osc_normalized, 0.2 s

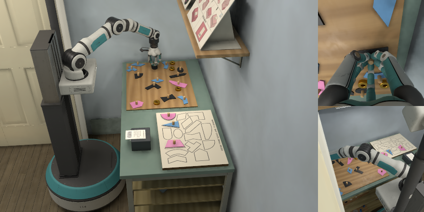R 580 472 38, 0 0 -100, 88 47 0, 9, tips 0 -13 146, 12 -4 146, 7 10 146, -7 10 146, -12 -4 146. Base. Camera 446 -1825 1353, 6 80 -60, 100 -8 -1

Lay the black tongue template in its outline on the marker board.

[0.001, -0.048, 0.138, 0.000, 0.000, 0.000, 0.89, 0.000, -0.034, 0.037, 0.041, -0.015, 0.056, 0.025, 0.037, 0.056, -0.028, 0.037, 0.056, -0.046, -0.013, 0.056, 0.000, 0.000, 0.000]
